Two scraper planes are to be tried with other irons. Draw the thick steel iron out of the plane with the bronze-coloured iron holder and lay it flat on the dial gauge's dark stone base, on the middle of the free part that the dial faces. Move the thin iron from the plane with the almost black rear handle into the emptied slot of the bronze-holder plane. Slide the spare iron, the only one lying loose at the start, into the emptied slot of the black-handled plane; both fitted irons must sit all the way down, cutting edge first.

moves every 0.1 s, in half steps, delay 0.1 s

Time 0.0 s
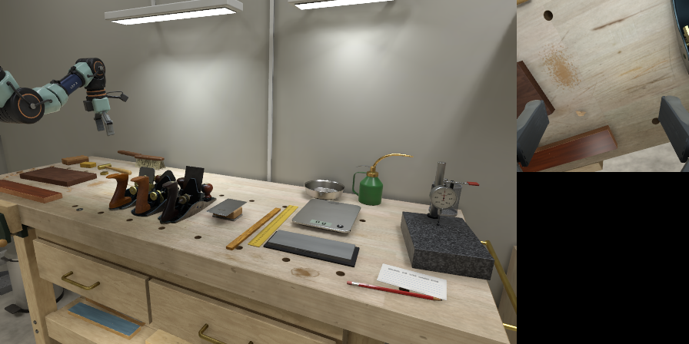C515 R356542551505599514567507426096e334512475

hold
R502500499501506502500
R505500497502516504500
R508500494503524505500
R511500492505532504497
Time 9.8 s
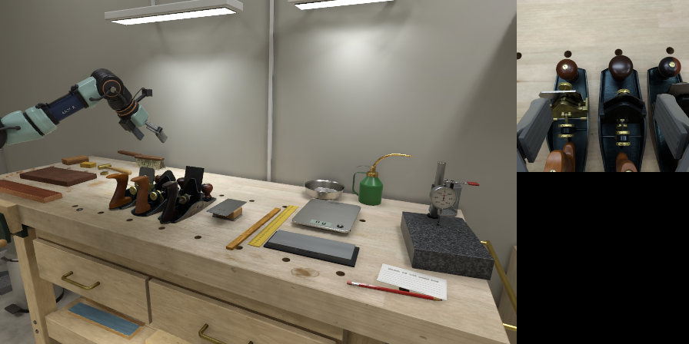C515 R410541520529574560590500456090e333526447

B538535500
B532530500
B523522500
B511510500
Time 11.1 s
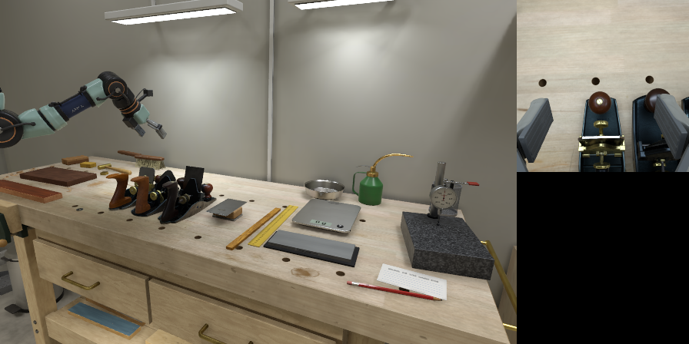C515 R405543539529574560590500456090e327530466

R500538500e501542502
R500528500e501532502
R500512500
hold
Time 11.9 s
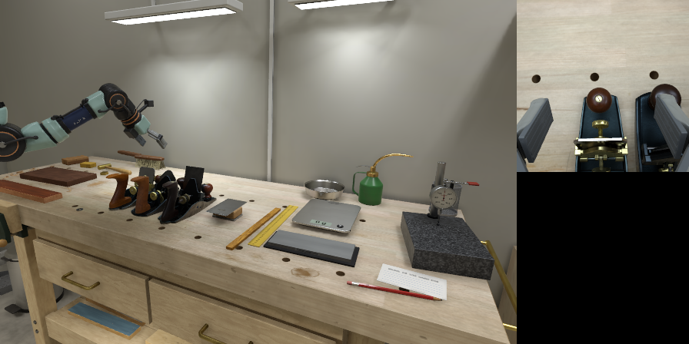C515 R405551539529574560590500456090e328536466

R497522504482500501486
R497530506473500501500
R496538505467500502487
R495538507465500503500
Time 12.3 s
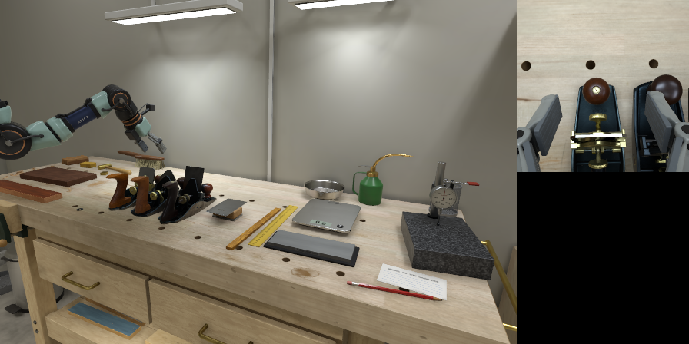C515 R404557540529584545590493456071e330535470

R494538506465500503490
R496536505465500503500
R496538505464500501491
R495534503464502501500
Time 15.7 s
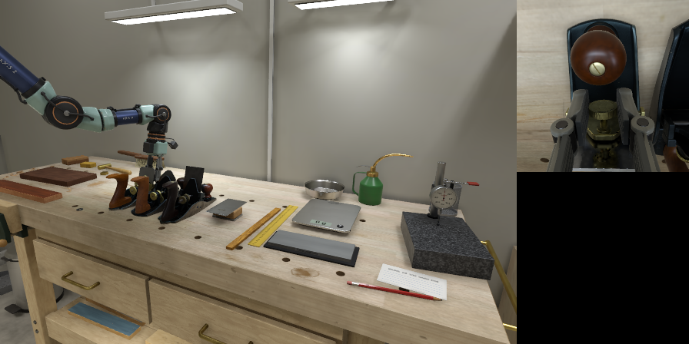C515 R402580538484598490587509452025e354517494

hold
hold
R502498499500500500512
hold
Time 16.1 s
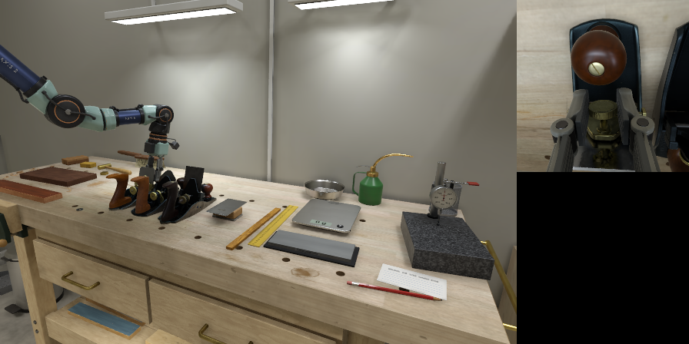C515 R402580538484598490587509452028e354517494

hold
hold
R502492504504498498508
R503476505511500494500
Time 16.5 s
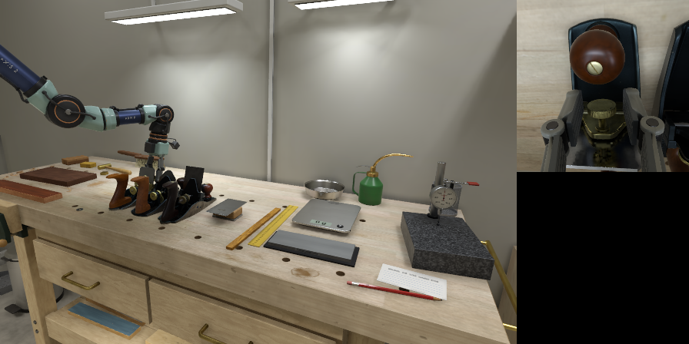C515 R403579538484598491587510453043e354517493

R506468506517500489512
R506470506523500483500
R504474507528502480513
R500478504530502479500
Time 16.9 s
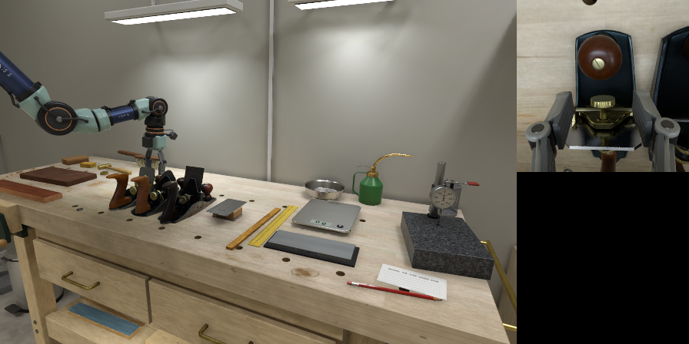C515 R404573540496600507588507453060e348524487

R500482500530500479511
R497484495532500479500
R494488489532500479508
R492492486532500479500
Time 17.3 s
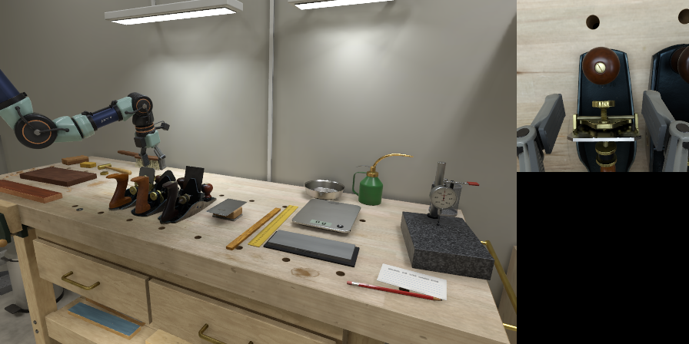C515 R403569539511595529589504454076e338532476

R491494482532500479507
R490496481531500481500
R490500481533500480506
R490506481533500480500
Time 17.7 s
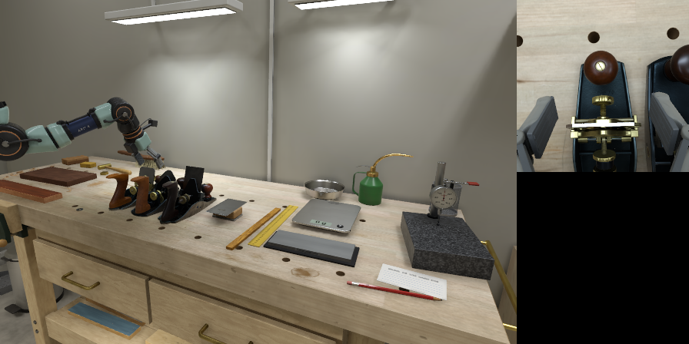C515 R401568535524583550589501455087e325537465

R488514482531500481500
R491524484527500483500
R492528486519500490500
R496526488511502494500
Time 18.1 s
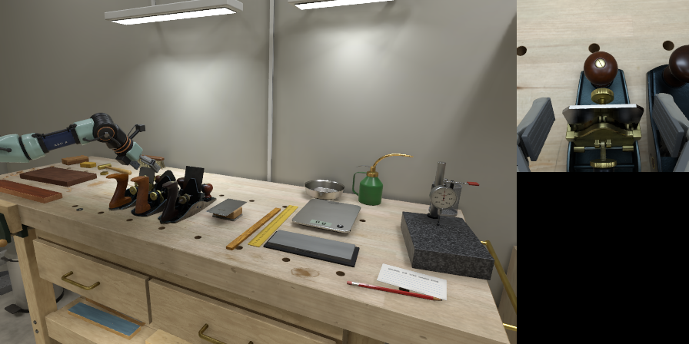C515 R399573531532569565590500455087e313538457

R499520494
hold
hold
hold
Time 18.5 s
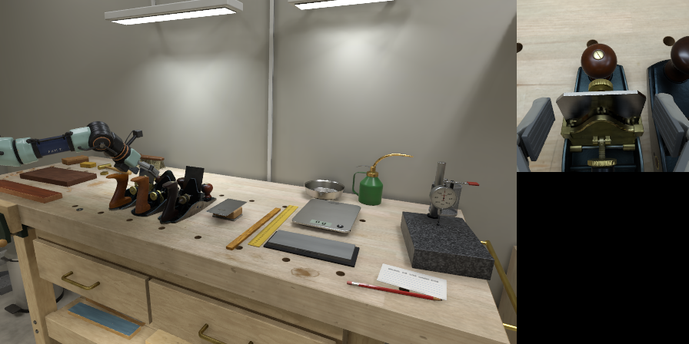C515 R399575531534567566589500455087e312538456

R498500501500500500473
hold
R500500500
hold
hold
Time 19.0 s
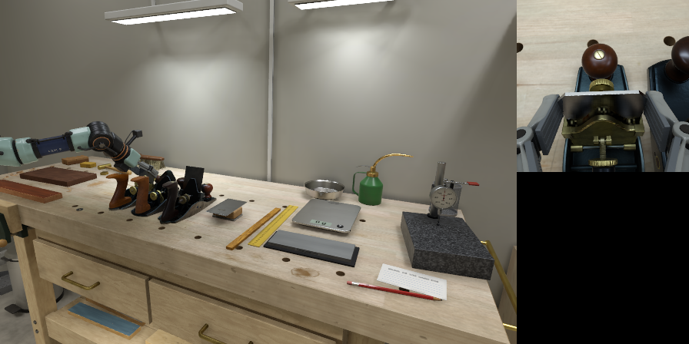C515 R398575531534567566589500455073e312538456

hold
hold
hold
R503486505
R505468509
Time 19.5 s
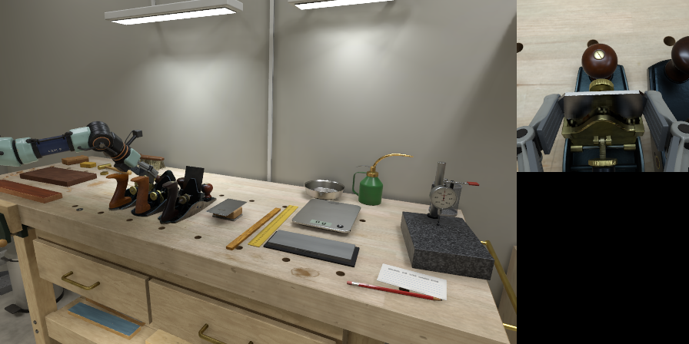C515 R399575531534567566589500455073e312538456

R508448514
R509436518
R510428519
R510426519
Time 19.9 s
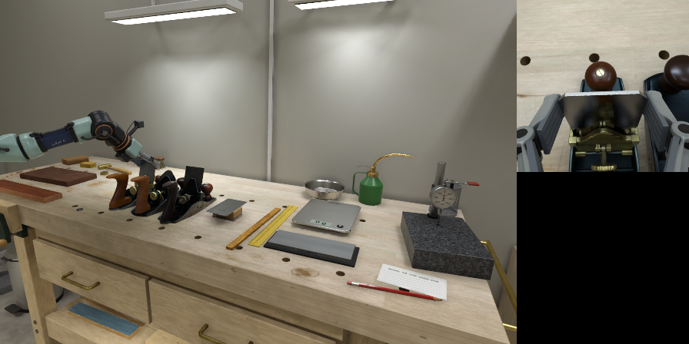C515 R400563534534568565589500455073e316538459

R509440518
R507458512
R504478507
R501492502
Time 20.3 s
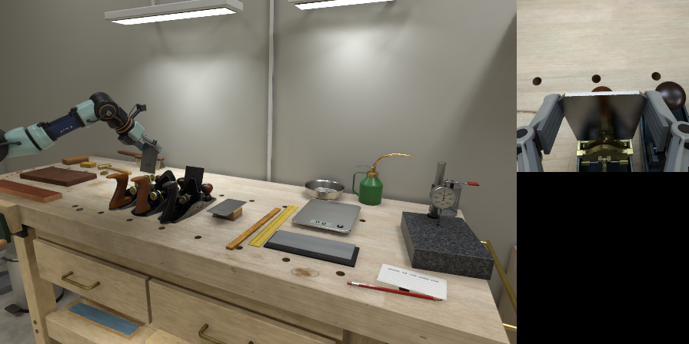C515 R402552537534567566589500455073e320537461

hold
hold
R506490494495492498500
R514482488488484495500
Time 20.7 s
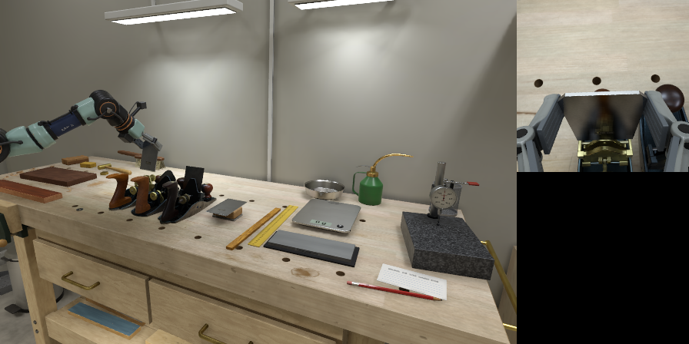C515 R402552537533567566589499455073e321537462

R522476481482478492500
R524478478479474491500
R528480476477472492500
R529486473476472490500
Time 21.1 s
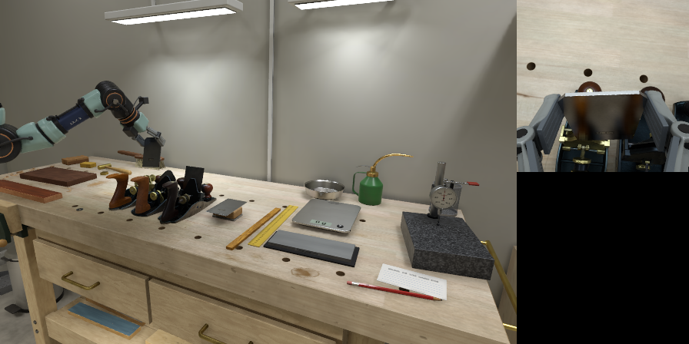C515 R406547533527574562595489472073e331535466

R530490471476472490500
R531494470476472490500
R536498469476472490500
R537502467475472491500
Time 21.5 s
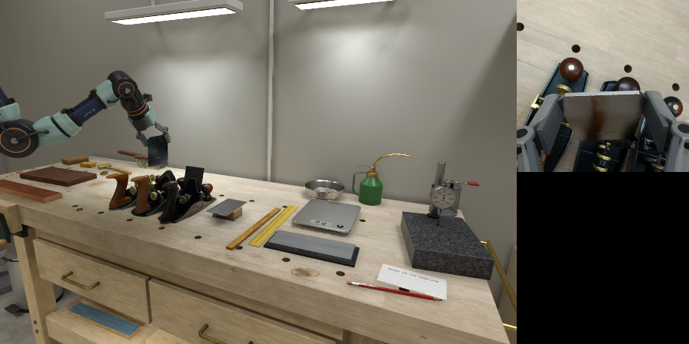C515 R413545526520582553598478496073e341532468

R534504466476472490500
R534506466476472490500
R536508465476472490500
R537506467476474490500
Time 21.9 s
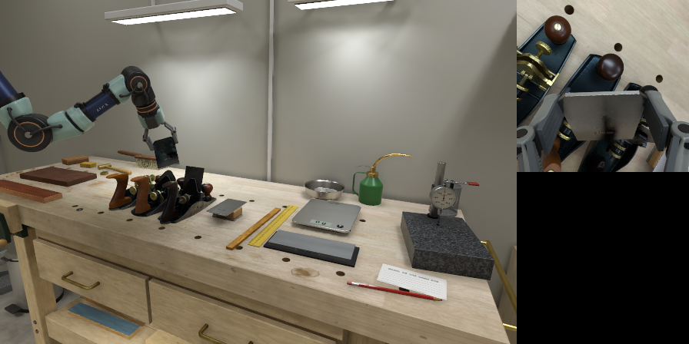C515 R421546519516589542594473522073e349529470

R537506467476474490500
R537506467476472490500
R537506467476472490500
R537504467476472490500
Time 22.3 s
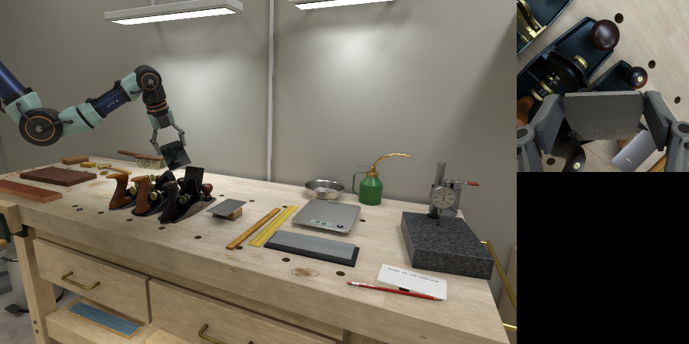C515 R429548512515594529585472546073e355525471

R537504467475472488500
R537504467475472488500
R536506465476472490500
R536506465476474490500
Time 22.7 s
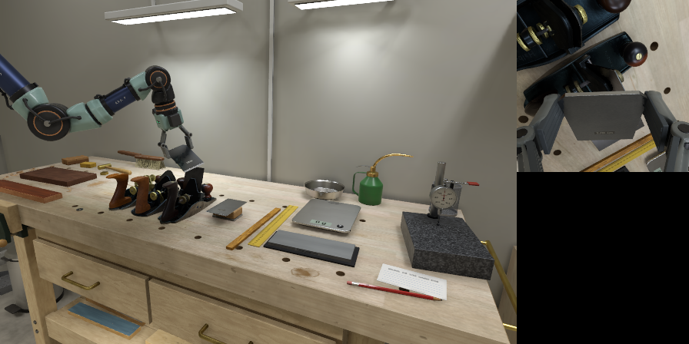C515 R437550504518597515570476567073e360522472

R536506465476474490500
R537506467475472488500
R538506466475472488500
R539504468478472489500
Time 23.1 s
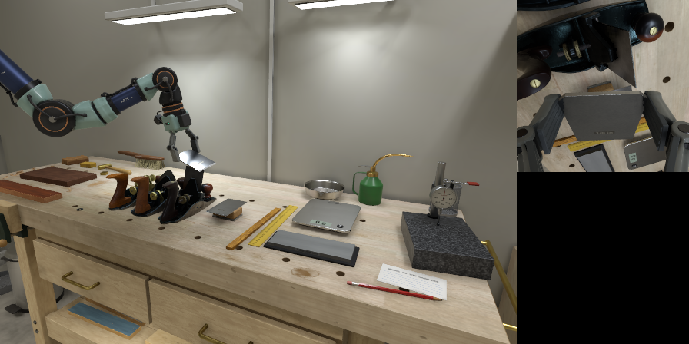C515 R445552496523597502553485584073e363519473

R536504469478474489500
R533504469478474489500
R526502477482480492500
R520502482487486493500
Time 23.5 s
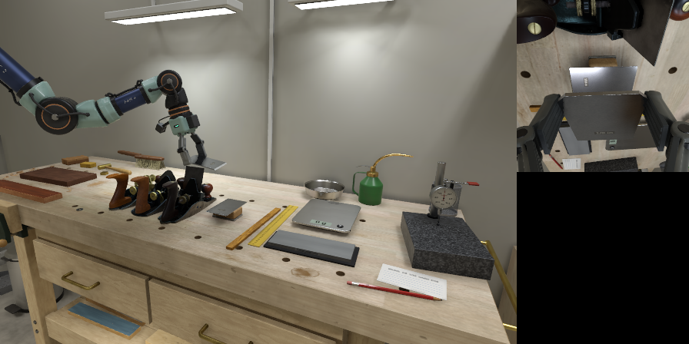C515 R453553490531595493534496594073e365518472

R511500492494492497500
R503500496
hold
hold
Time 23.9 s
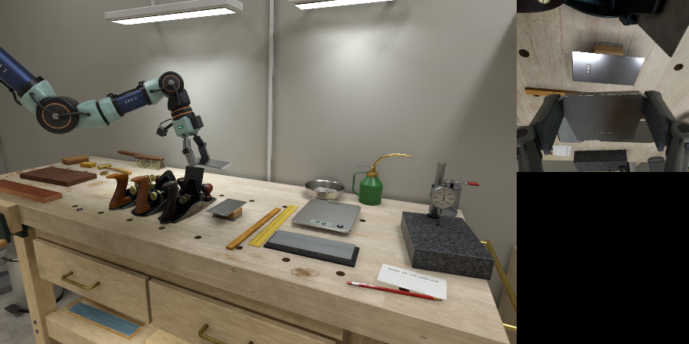C515 R455553488533594490530500596073e365518472

B500498500
B500493500
B500487500
B500480500
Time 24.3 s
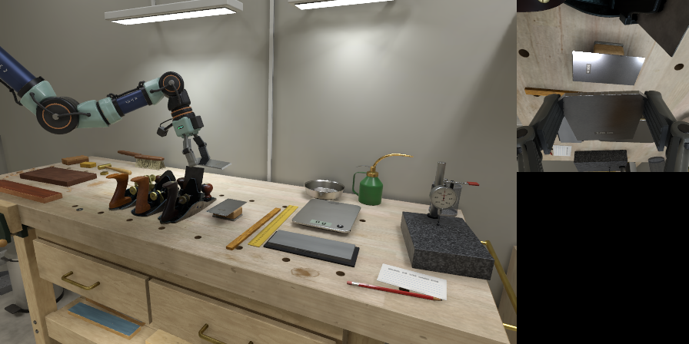C515 R456553487533594490530500595073e367518471

B500472500
B499465500
B499460500
B500454500
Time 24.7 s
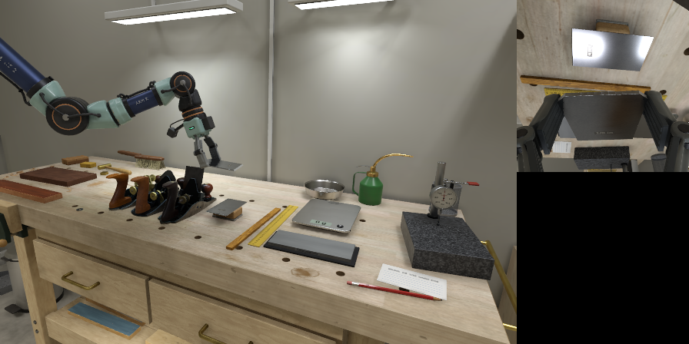C515 R468553481533594490530500595073e380518464

B500448499
B500444499
B500440500
B500437500
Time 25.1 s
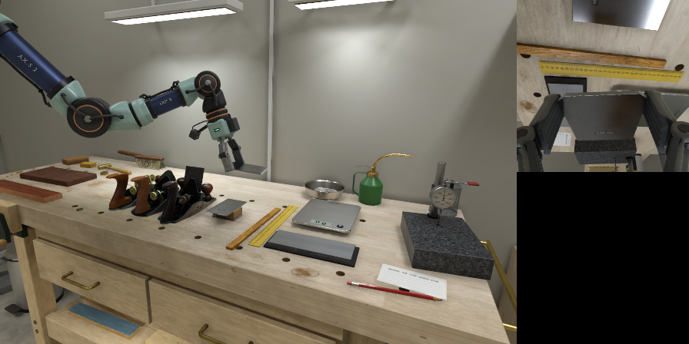C515 R488553471533594490530500595073e402518453

B500432500
B500431500
B499429500
B499429499
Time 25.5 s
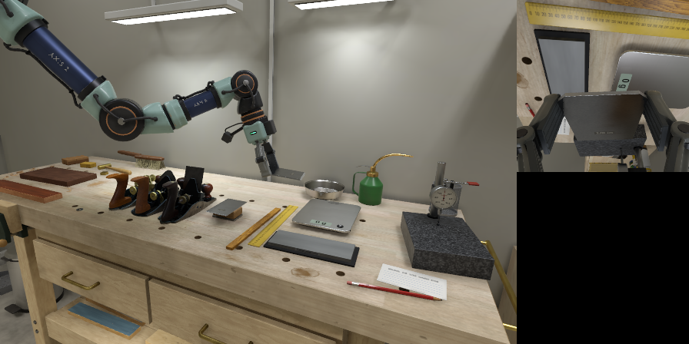C515 R515553457533594490530500595073e429518440

B500428499
B500427500
B500429500
B500432500
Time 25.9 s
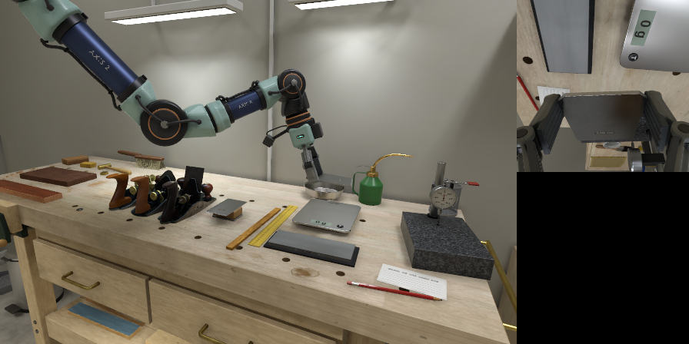C515 R543553443533594490530500595073e457518425

B500435499
B499438499
B499443500
R500498500499500498500 B500446500
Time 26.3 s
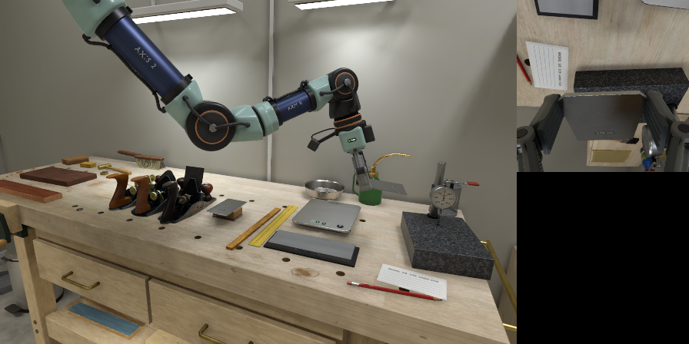C515 R568553430532594490530500595073e481518413

R501498502 B500451500
B500456500
B500462500
B500469500
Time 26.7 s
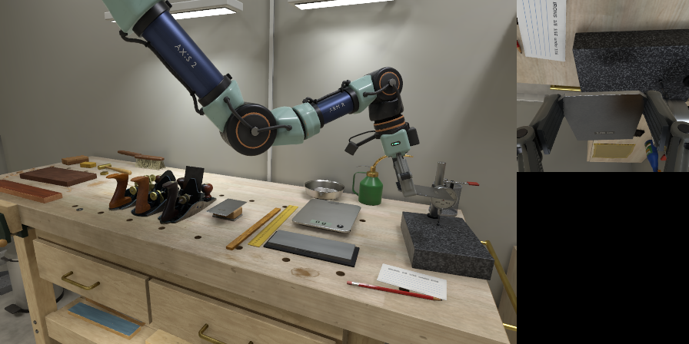C515 R587553420533594490530500595073e499518404

B500476500
B500482500
R500498500 B500489500
hold
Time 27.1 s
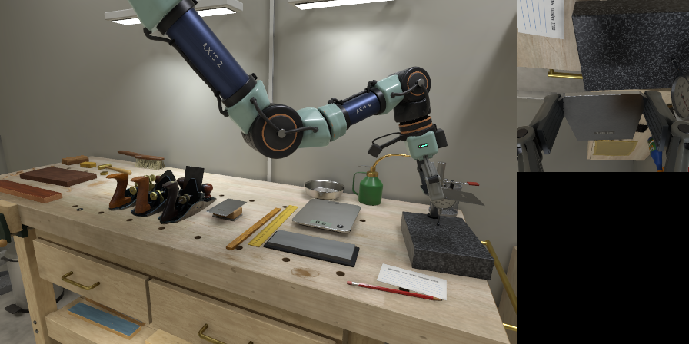C515 R596553416533594490530500595073e506518400

hold
R500502500
R504522503
R506544506
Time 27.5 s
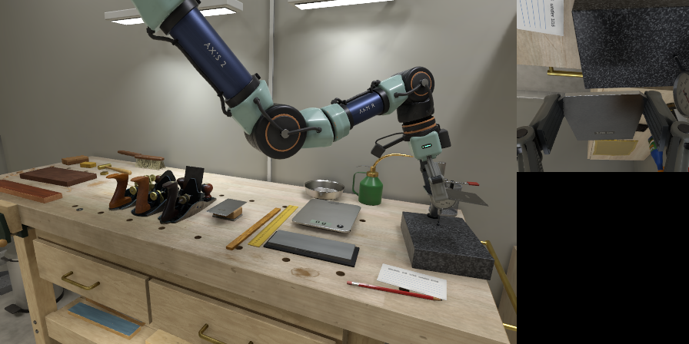C515 R596554416533594490530500595073e506518400

R510566510
R513578511
R510580510
R509570509
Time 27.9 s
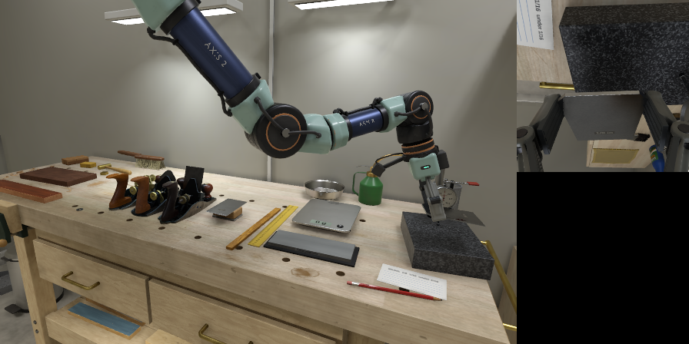C515 R598569418532594490530500595073e507518401

R506554508
R503534505
R501522502
R500516500500500500511
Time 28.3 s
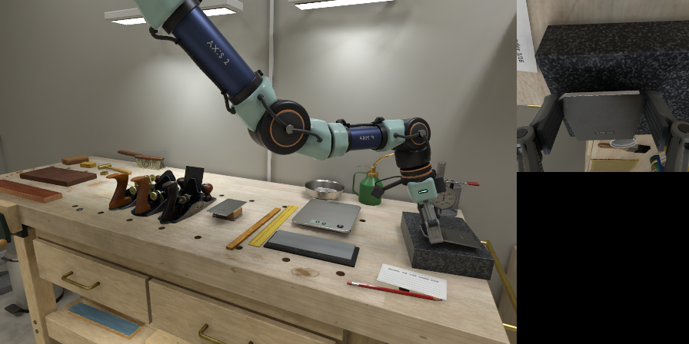C515 R599580419533594490530500595073e508516402

R500508500
hold
hold
hold
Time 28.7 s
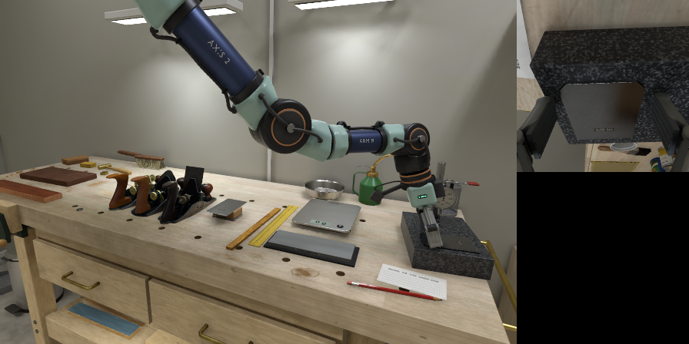C515 R599581419533594490530500595084e508516402

hold
R499472498503504501500
R495444496505508502503
R492426493512516505500
R483424493518524508504
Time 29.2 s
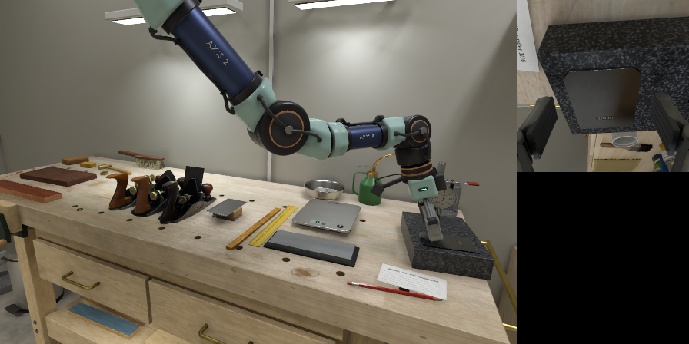C515 R599573418532594491534497594086e507517400

R478430501522530511500
R470448512522530511500
R465464523522530511500
R460476531522530511500
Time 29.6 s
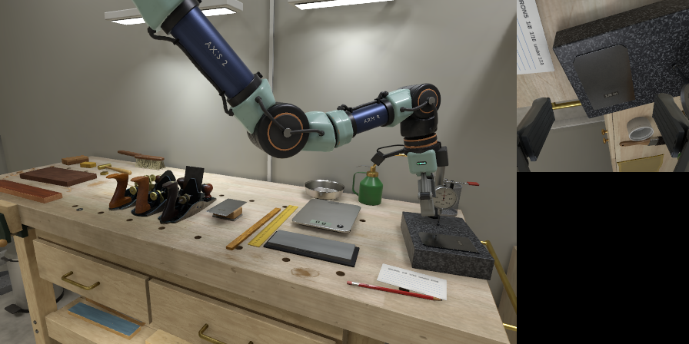C515 R593560420525597501554486583088e506518399

R459484538522528511500
R456490542522528511500
R455492542522530511500
R455494542522530511500
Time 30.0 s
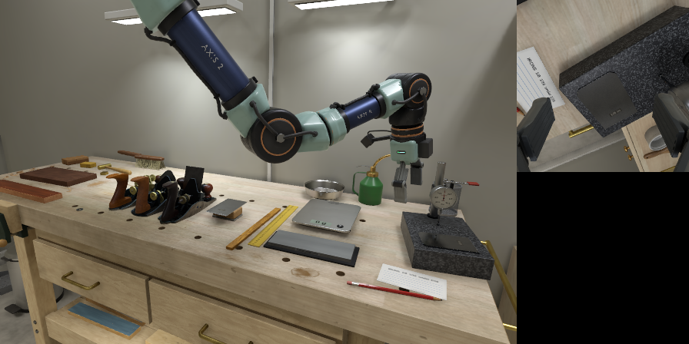C515 R584556428519597512572478566088e502521399

R454496545522528511500
R454494545524528510500
R456494544524528510500
R456494544522528511500
